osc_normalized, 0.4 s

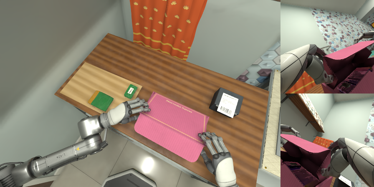R 542 -129 156, 58 59 -55, 51 27 82, 54, tips 13 16 134, 25 86 135, 6 86 135, -11 86 131. L 543 134 156, 58 -60 -55, -50 28 -82, 54, tips 13 -16 134, 25 -86 136, 6 -86 135, -11 -86 131. Base. Camera 385 38 729, 37 24 -90, 47 -88 -4

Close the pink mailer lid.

[0.001, -0.002, -0.001, 0.000, 0.000, 0.000, -0.02, 0.000, 0.000, 0.000, 0.000, 0.000, 0.000, 0.000, 0.000, 0.000, 0.000, 0.000, 0.000, -0.027, 0.140, 0.084, 0.040, 0.037, 0.061, 0.01, 0.000, 0.000, 0.000, 0.000, 0.007, -0.006, 0.000, 0.000, 0.000, 0.000, 0.000, 0.000, 0.000, 0.000, 0.000]
